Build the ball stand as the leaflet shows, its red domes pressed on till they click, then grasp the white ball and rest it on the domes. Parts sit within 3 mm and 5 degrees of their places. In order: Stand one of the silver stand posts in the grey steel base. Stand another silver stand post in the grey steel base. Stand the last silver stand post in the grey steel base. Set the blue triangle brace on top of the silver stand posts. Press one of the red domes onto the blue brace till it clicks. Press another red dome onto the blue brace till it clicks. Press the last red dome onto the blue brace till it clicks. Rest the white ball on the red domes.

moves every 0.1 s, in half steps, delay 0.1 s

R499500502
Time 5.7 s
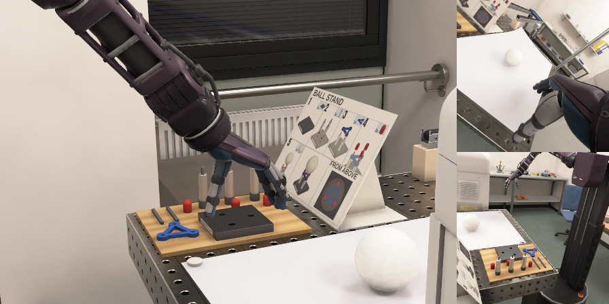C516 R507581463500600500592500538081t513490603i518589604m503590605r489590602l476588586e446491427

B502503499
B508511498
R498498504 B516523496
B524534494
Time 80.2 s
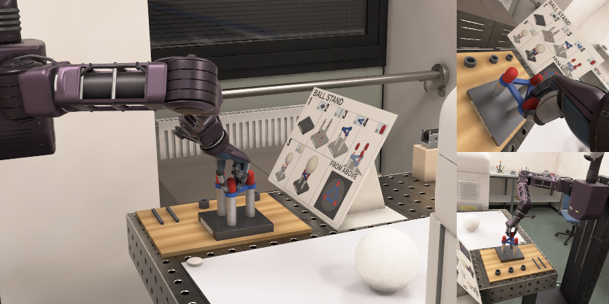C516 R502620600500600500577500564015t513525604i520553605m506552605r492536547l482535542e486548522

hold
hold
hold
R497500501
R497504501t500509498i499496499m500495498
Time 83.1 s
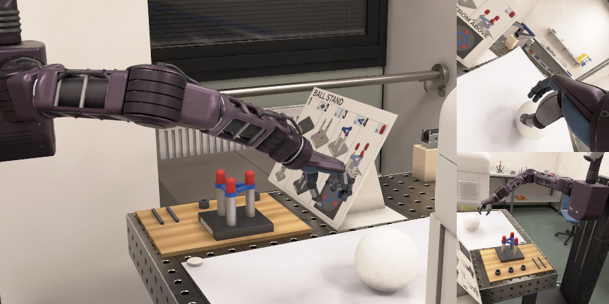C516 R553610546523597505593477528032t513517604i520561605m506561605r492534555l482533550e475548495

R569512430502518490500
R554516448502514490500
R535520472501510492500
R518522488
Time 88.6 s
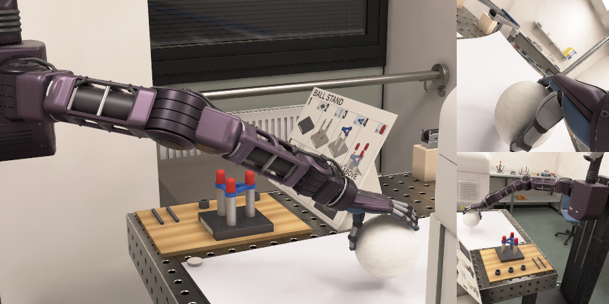C516 R573624534531595505594469515081t513480598i518599599m504601599r489598598l476590584e481559508

R473484525499492502500
R455472548499488502500
R438464564499486502500
R428456577499486502500
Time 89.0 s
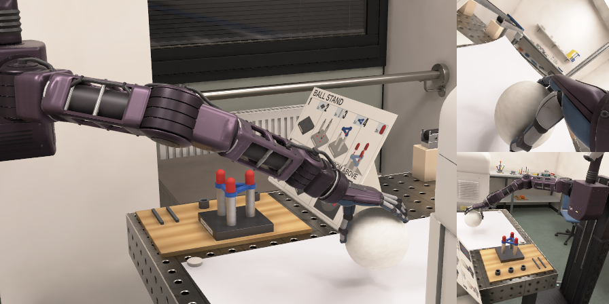C516 R568621539529595506593470520081t513480598i518599599m504601599r489598598l476590584e480557504

R421454583498484504500e487468475
R420454585498484504500e494468484
R420456585498484504500e496470494
R420458585498484504500e497476497
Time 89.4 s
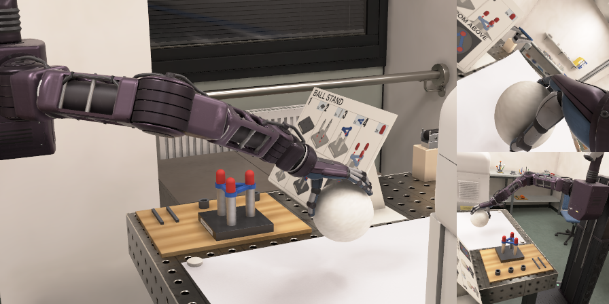C516 R553613554527596508591471530081t513480598i518599599m504601599r489598598l476590584e477552499

R419456587498484504500t499503501i499494503m500495502e502474505
R419456587498484504500
R419456587498484504500
R419458587498484504500
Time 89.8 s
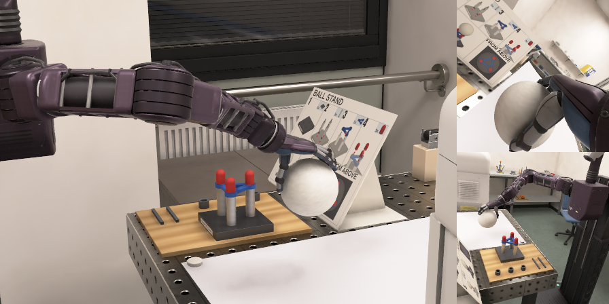C516 R539605570525596510588473539081t513480598i518600599m504601599r489597598l476590584e477548499

R419460587498484504500e514474528
R421462587498484504500e517470540
R419462587498484504500e518470548
R419466588498484504500e518470552
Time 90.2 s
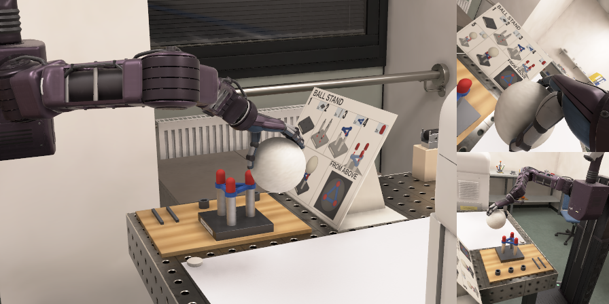C516 R524597587522597511584475548081t514480598i518599599m503600599r489597598l476590584e480543505

R419466587500484504500
R423472584500484504500
R426480576498484504500
R442494562499486502500
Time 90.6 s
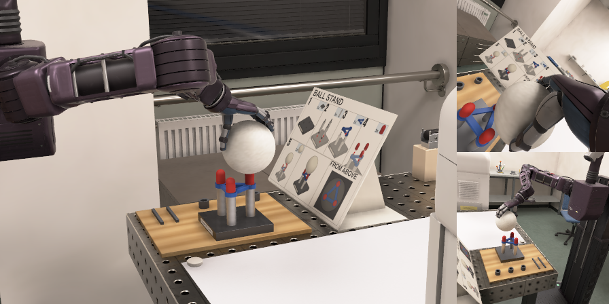C516 R509592603518597513579478556081t514480598i518599599m503600599r489597598l476590584e483538516

R458508545499488502500
R476520524t497503500m500496501r501497501e506508525
R489528510e505512513
R497528503500498500500
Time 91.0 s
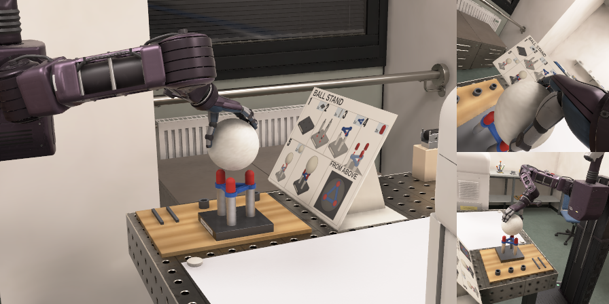C516 R502594610516598513576479562081t513480598i518600599m503601599r490597598l476590584e485538524

R497524501
R497514501
hold
hold
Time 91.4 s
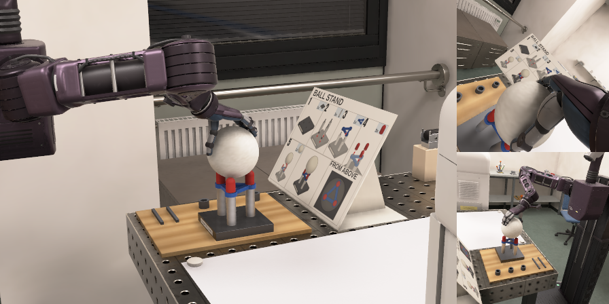C516 R502598610516598513575479562081t513481598i518600599m503601599r490598598l476590584e486541525

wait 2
Rt499501501i500497502m500498501r500498501
R497498501t501500500i500499500m500500501r500499500
Rt501498498i500502498m500502498r500502498l500502499
Rt501496497i500504497m500504496r500504497l500504497
R497496501t498491494i500510491m500506494r500507495l499511491
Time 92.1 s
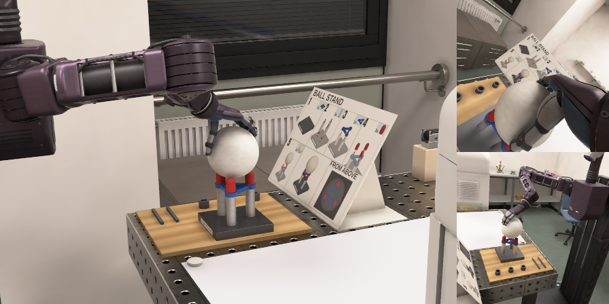C516 R502597610516598513575479562081t514479597i518601598m503602598r489599597l476591584e486541525

R497492501t499493496i500507494r500508494
R496482498i500503497m500503498r500506496
R493470497t500499499l500504496
R489450495i500498501
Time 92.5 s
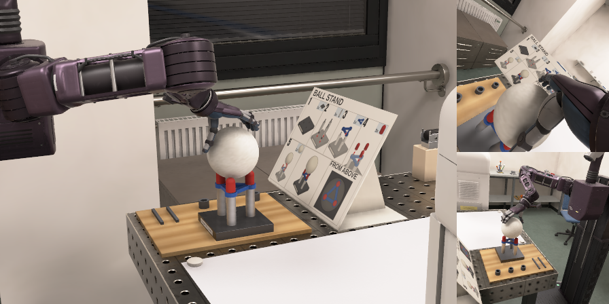C516 R502595610516598513575479562081t513472593i518608592m503608594r489607591l475601575e486540524

R488434492m500499500l500502498
R484416491e481442483
R483408490e478436481
R483408490
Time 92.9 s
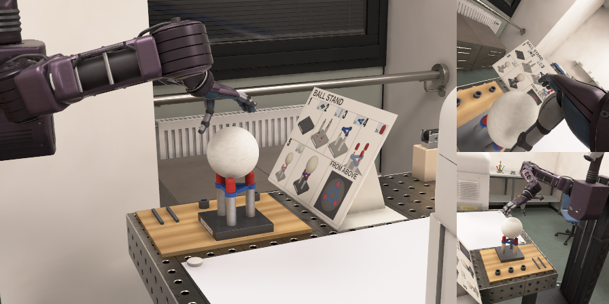C516 R500583608516598513575479562081t513472592i518606592m503607594r489608591l475603573e484533522

R484422491
R487444494
R493460497
R496478500
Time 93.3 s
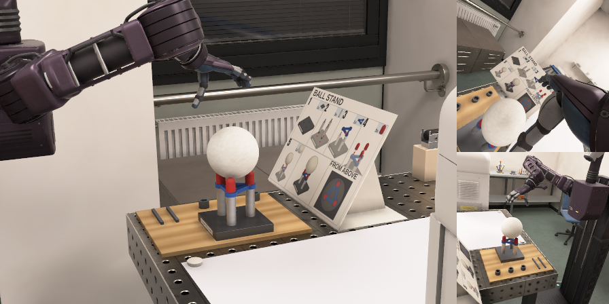C516 R497569606516598513575479562081t513472592i518606592m503607594r489608591l475603573e480524518

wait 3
R497500501
hold
R497502501
hold
hold
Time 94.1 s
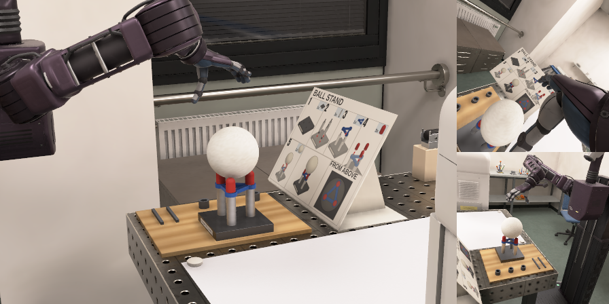C516 R497568606516598513575479562081t513472592i518606592m503607594r489608591l475603573e479523518

hold
hold
hold
hold
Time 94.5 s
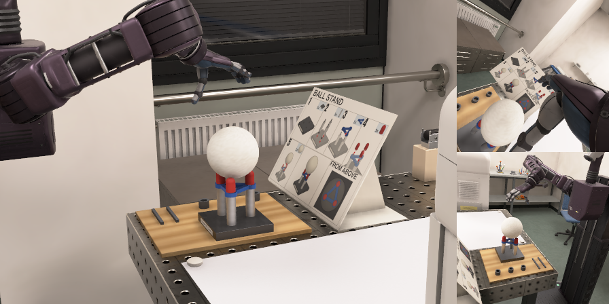C516 R497568606516598513575479562081t513472592i518606592m503607594r489608591l475603573e479523518

hold
hold
hold
hold
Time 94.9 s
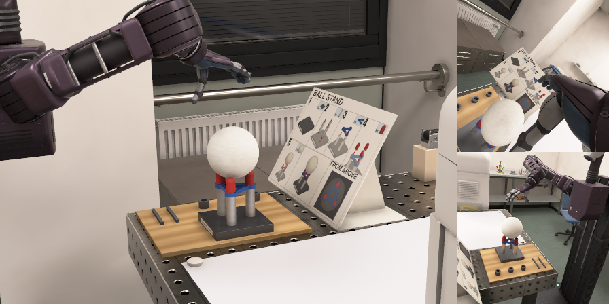C516 R497568606516598513575479562081t513472592i518606592m503607594r489608591l475603573e479523518

done
